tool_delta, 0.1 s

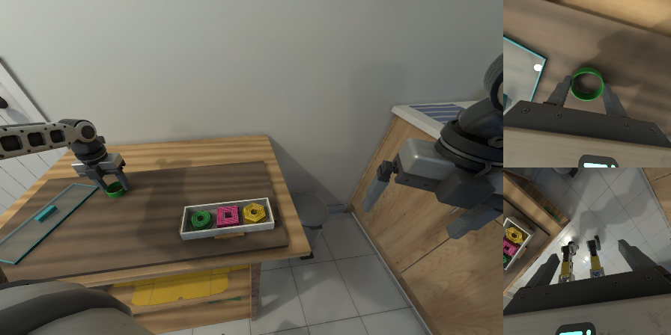R 253 253 173, 0 100 0, 92 0 -40, 110. L -450 452 421, 0 100 0, 99 0 13, 57. Base. Camera 1293, 0 66 75, 100 0 0

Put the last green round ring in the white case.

R500500500 L496508470500500500495 B500500500
